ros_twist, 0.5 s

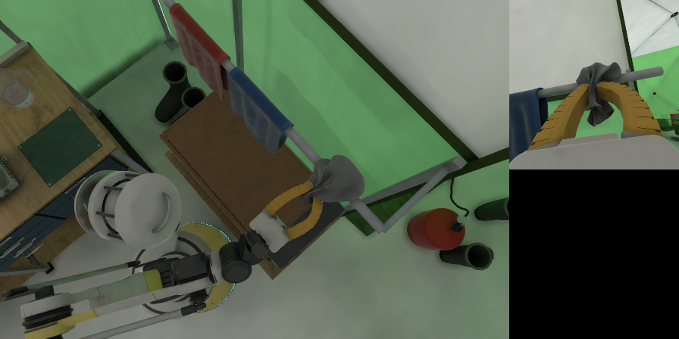R 427 251 1468, 66 65 38, 71 -70 -1, 11. Camera 291 115 2287, 0 20 -98, 100 6 1

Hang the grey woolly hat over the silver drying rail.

twist: {linear: {x: 0.002, y: 0.002, z: 0.008}, angular: {x: -0.01, y: -0.01, z: 0.01}}
gripper: {position: 0.001}
